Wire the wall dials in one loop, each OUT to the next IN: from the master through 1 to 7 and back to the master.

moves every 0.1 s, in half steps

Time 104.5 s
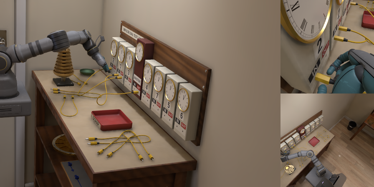C519 R475666805550575543535528411013t514521590i514557591m505536558e420616733

Rm500500505
Rt500501501m500501504
R500502500m500501504
Rm500501504
Rm500501504
R502502500
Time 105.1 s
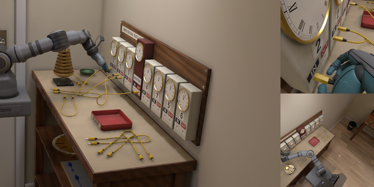C519 R474665805550575543535527411012t514522591i514557591m505537562e419615733

R496490497i500501500
R483468493500498500500
R470448486499482492500e491466458
R457440480495454481500m500500499e486452420
R465458467495430471500e482454385
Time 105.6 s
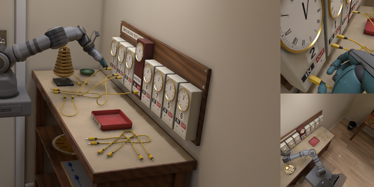C519 R469657803548573550550524417013t514522591i514558591m505537564e418610727

R486488455496418467500e478470364
R502518443498416467500m500500499e474492351
R503536438502414468500e467512348
R487538439505414470500e456526350
R464532443509414475500e445536356
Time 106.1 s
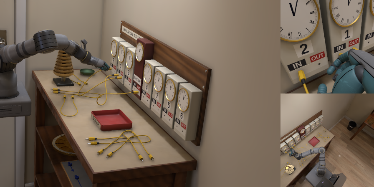C519 R467661792525563573593505464013t514522591i514558591m505537563e412608696

R445522447510414479500
R436516452511414482500
R433512455511412486500
R433512457510412490500
R435510456507414493500
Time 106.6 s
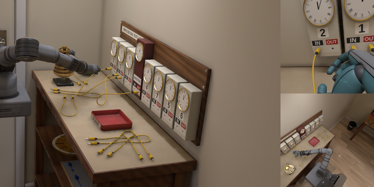C519 R453664784486557581598494521013t514522591i514558591m505537563e399613675

R435510456505414497500
R435510456502414498500
R435512456498414500500
R435512456494414499500
R436510458492414497500
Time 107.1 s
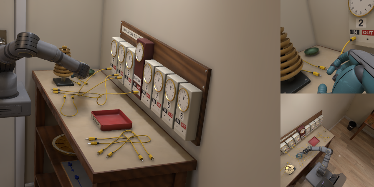C519 R435667772439558553561492579013t514522591i514558591m505537563e398609677

R436510458491414494500
R436510460489414494500
R438514462485414491500
R441524467486412489500
R454544475490426490500
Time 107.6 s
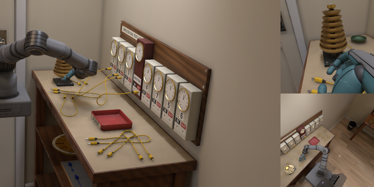C519 R420671762424565502501498600013t514522591i514558591m505537563e405608685

R472568485493452493500
R489568494497476495500
R496544499
hold
hold
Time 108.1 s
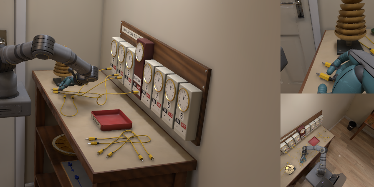C519 R417681760426567489485500599013t514522591i514558591m505537563e411613690

R502500500
hold
R492508513500508500500
R476522534500522500500
R467534547500532500500
R468542543500530500500
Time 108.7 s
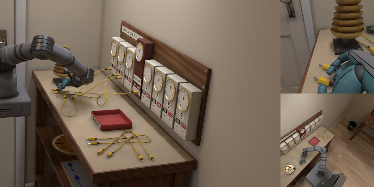C519 R414684765426567496495500600013t514522591i514558591m505537563e411613689

R479542529500522500500
R489538514
R497530506t500505499i500495500
R500520502
hold
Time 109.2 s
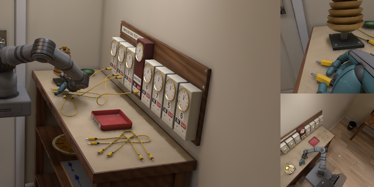C519 R412691769426567503505500600009t515524591i515555591m505537562e412616689

R500510498t499498500i500496500
Rt499497500i500496501
hold
Ri500496501
Ri500496501
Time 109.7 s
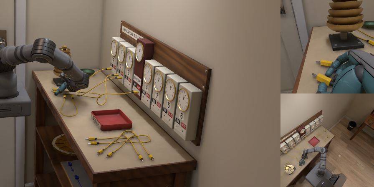C519 R412691769426567504505500600009t515523590i515552591m505537562e412616689

Ri500496501
Ri500496501
Ri500496501
Ri500496501
Ri500496501
Ri500496500
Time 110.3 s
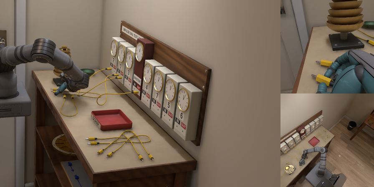C519 R412691769426567504505500600007t515523590i516547592m505537562e412616689

Rt499503499i500497498
Rt500513495i502489493m500500498
Rt502521490i504483487m500500497
R499506496t502522488i505482486
R499504496t502522488i505480485m500500497
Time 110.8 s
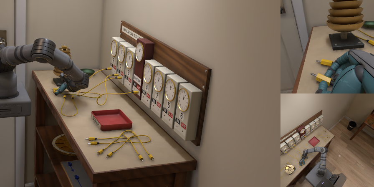C519 R412692769426567504505500600003t516526590i516545590m505538561e412616689

Rt502522487
Rm500500497
hold
hold
R498490498m500500498
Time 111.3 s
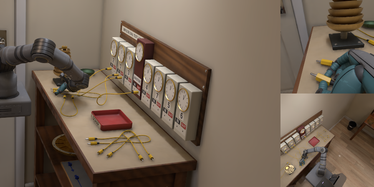C519 R412691769426567504505500600003t516527590i516545591m505539558e412616689

R498472498500502502500
R500440498505516505500
R504414501512532510500t502518489i504483487m500500498
R518394503522554514500t501513493i503486491m500500498
R537384511530568516500t501511494i503488492m500500498e417490420
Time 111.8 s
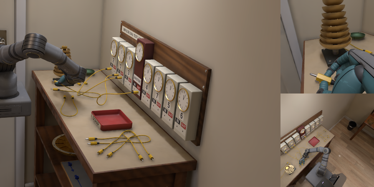C519 R413676770425562524526493596002t515527590i516545591m505539555e404610682

R562386519534578514500t502513492i503486490m500500498
R581392527535582510500t503516491i504484489
R592398531531582506500t503518489i504482487m500499498
R596400534528584503500t503520488i505481485
R596400534522584500500t503521487i505480484
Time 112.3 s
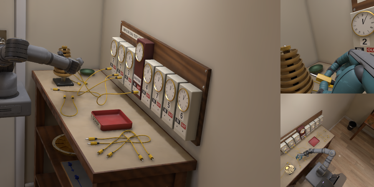C519 R429655777449548571571478567002t515527590i516545591m505539553e390613669

R596400534518584499500
R594400533511584498500t503521486
R593400535504584499500
R593400535498584502500
R595402536495584505500e560442572
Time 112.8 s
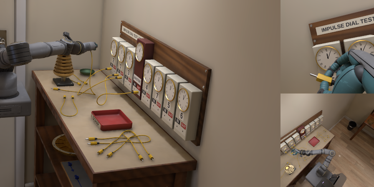C519 R453632786505544590597475507001t514528590i516545591m505538553e392616669

R597416538490586510500e560412604
R591444539489586518500e554402628
R556506528487584524500e545414632
R516568511488584530500e540440629
R483612495489584537500e541466623
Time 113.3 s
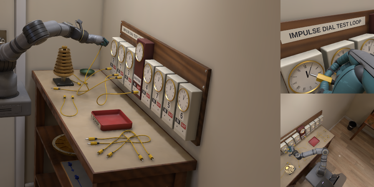C519 R467631791546556568586489450001t514528590i516545591m505538553e403599692

R470630488493586541500e547492622
R470634488498584546500e554518619
R479632494502582547500e559544612
R509614506503566539500
R539590519503548529500
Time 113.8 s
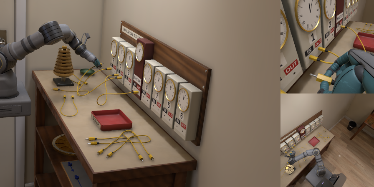C519 R465659789556573538546511412001t514528590i516545591m505538553e414603716

R557560524503526517500t504519488i504481485
R553538522i505481485
R536518513t505520486i505480483
hold
Rt504517489i504483487
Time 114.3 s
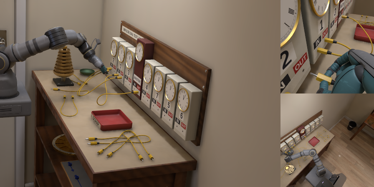C519 R473666792555576534538514408001t515528590i516545591m505538553e418611725

Rt503513493i503486491m500500499
Rt502508496i502490494
hold
R506502499
R512506500
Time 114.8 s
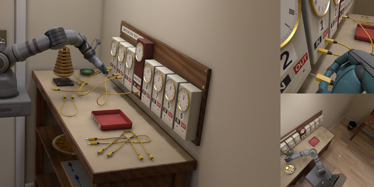C519 R473666792555576535538514409003t515527590i516545592m505538552e418611725

R518510501
R518510501
R514506501
R512502502
R510500502
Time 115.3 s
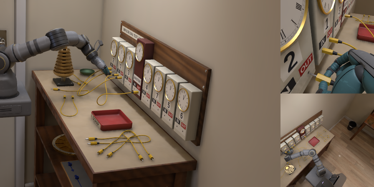C519 R477667793555576535538514409003t515526590i516545592m505538552e419612726

R509498504
R508492503500502502500
R507488505499504504500t502511494i502489493m500500501
R505490505t503513493i503487492
Rt503516492i503485490
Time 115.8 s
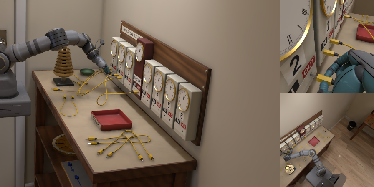C519 R477666793554577533536514408002t514527590i516545591m505538552e419612728

R506496503t504518490i504484488
Rt504520488i504482486
R502498500t504522486i505480484
hold
hold
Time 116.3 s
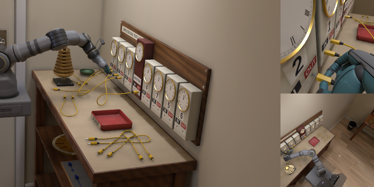C519 R477666794554577533536514408002t515527590i516545592m505538553e419612728

R504498501
R508498501500498500500
R511498504
R513498504
R515498507
R513498506
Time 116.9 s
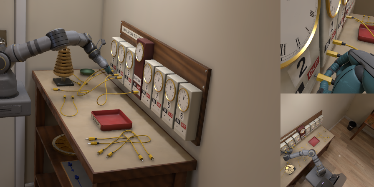C519 R479666794554577534537514408001t515528590i516545592m505538553e419613729

R515498507
R515498509
R517500509
R519500509
Rt504520487i505479482
